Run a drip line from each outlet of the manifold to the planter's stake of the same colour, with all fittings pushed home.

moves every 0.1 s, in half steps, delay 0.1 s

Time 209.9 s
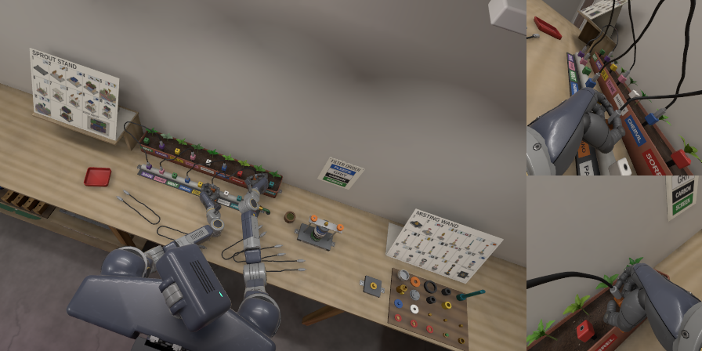C558 R544841452468551580592496540013t518528607i518567608m506544575r490541564l478539559e545821324 L494853439536521591593504463000t525460605i518440607m507455562r490457555l478458551e444832336

Rr500499501
hold
Rt500501499r500499501
R500502502m501500500
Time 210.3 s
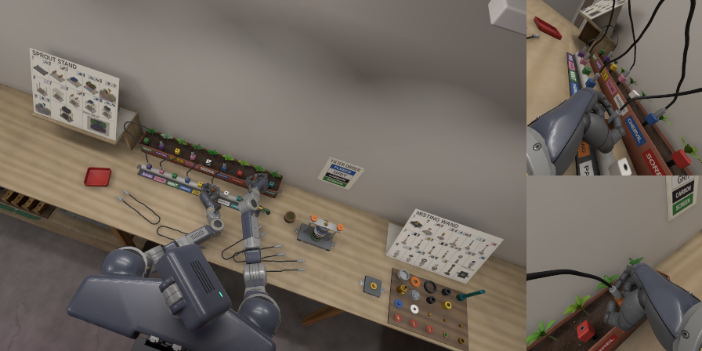C558 R544841452468551580592496540013t518527607i517566608m506544576r490540566l478539559e545821324 L494853439536521591593504463000t525460605i518440607m507455562r490457555l478458551e444832336

R499502504m500500499
R499502504
hold
hold
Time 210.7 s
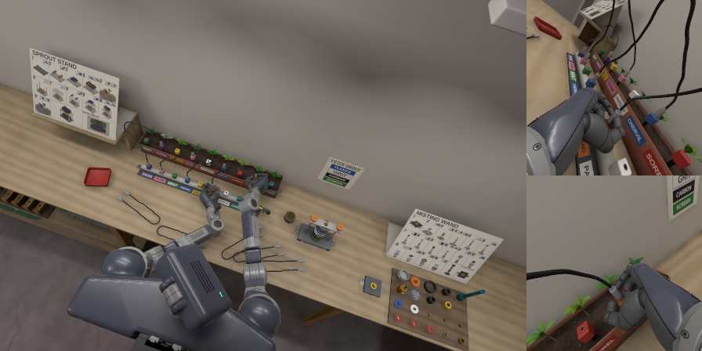C558 R544841453468551580592496540012t518528606i517566608m506544575r490540566l478539559e545821324 L494853439536521591593504463000t525460605i518440607m507455562r490457555l478458551e444832336

Rm500499500
hold
R498492502498500500500
R498480500496500497500
R498468498495500495500
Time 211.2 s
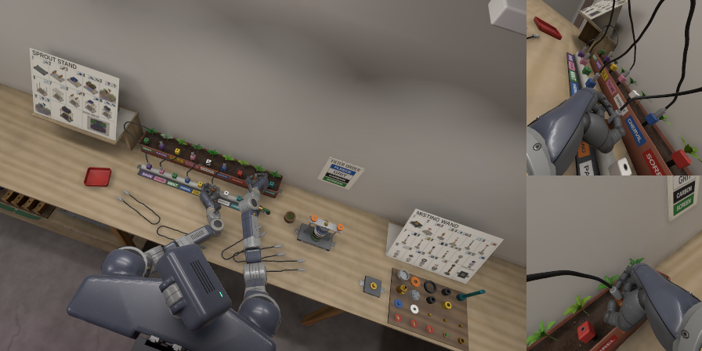C558 R544840453468552579592496540011t518528606i517566608m506543574r490540566l478539559e545821324 L494853439536521591593504463000t525460605i518440607m507455562r490457555l478458551e443832336

R499468496493502495500
R499476496
R500490498498500500500
hold
